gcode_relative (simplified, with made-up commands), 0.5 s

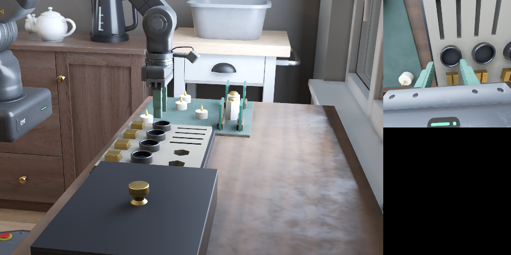R 538 -41 90, 0 0 -100, 1 -100 0, 50. Base. Camera 800 -1253 464, -14 94 -32, 99 15 1

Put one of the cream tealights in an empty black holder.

G91 G1 X-45.7 Y87.8 Z3.1 A0.0 B0.1 C0.0 S50.1
